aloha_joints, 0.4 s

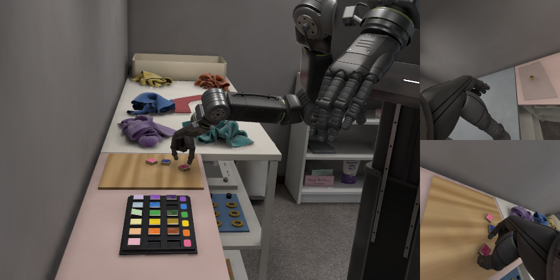R joints -34 12 36 121 -2 -76 59, 218 -513 50, 0 0 -100, 18 -98 0, 23, tips 13 14 104, 13 64 105, 5 36 62, -8 34 56, -18 33 50. L joints 133 40 -126 129 73 -63 91, 465 122 360, 0 0 -100, -100 0 0, 81, tips 13 10 103, 18 -89 104, 3 -90 105, -11 -90 102, -24 -88 86. Torso joints 798. Base. Camera 967 425 519, -64 -70 -32, -75 66 5
[2.328, 0.701, -2.194, 2.246, 1.275, -1.094, 1.591, 1.00, 0.013, 0.010, 0.103, 0.018, -0.089, 0.104, 0.003, -0.090, 0.105, -0.011, -0.090, 0.102, -0.024, -0.088, 0.086, -0.597, 0.216, 0.632, 2.105, -0.043, -1.327, 1.033, 0.29, 0.013, 0.014, 0.104, 0.013, 0.064, 0.105, 0.005, 0.036, 0.062, -0.008, 0.034, 0.056, -0.018, 0.033, 0.050, 0.798, 0.000, 0.000, 0.000]

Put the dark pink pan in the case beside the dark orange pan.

[2.328, 0.701, -2.194, 2.246, 1.275, -1.094, 1.591, 1.00, 0.013, 0.010, 0.103, 0.018, -0.089, 0.104, 0.003, -0.090, 0.105, -0.011, -0.090, 0.102, -0.024, -0.088, 0.086, -0.573, 0.207, 0.638, 2.050, -0.099, -1.370, 1.141, 0.29, 0.013, 0.014, 0.104, 0.013, 0.064, 0.105, 0.005, 0.036, 0.062, -0.008, 0.034, 0.056, -0.018, 0.033, 0.049, 0.798, 0.000, 0.000, 0.000]
